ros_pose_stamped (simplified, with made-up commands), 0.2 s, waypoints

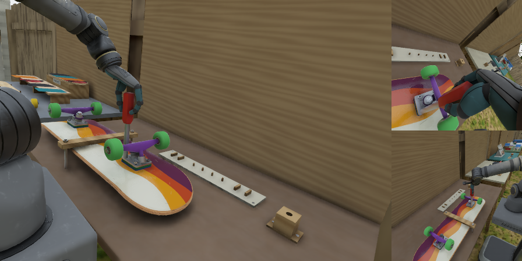R 366 153 233, 0 0 -100, 51 -86 0, 22, tips 12 22 104, 18 57 106, 3 55 105. Base. Camera 33 -398 377, 72 64 -28, 68 -72 14
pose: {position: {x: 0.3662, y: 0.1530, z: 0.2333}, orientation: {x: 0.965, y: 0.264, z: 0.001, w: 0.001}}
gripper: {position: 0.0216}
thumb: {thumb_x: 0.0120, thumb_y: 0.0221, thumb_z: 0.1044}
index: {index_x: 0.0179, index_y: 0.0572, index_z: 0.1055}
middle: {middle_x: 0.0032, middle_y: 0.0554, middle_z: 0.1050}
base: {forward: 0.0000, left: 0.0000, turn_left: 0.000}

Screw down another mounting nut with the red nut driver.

pose: {position: {x: 0.3668, y: 0.1537, z: 0.2345}, orientation: {x: 0.999, y: -0.054, z: 0.001, w: 0.000}}
gripper: {position: 0.0063}
thumb: {thumb_x: 0.0130, thumb_y: 0.0326, thumb_z: 0.1019}
index: {index_x: 0.0179, index_y: 0.0492, index_z: 0.1035}
middle: {middle_x: 0.0032, middle_y: 0.0518, middle_z: 0.1041}
base: {forward: 0.0000, left: 0.0001, turn_left: 0.000}
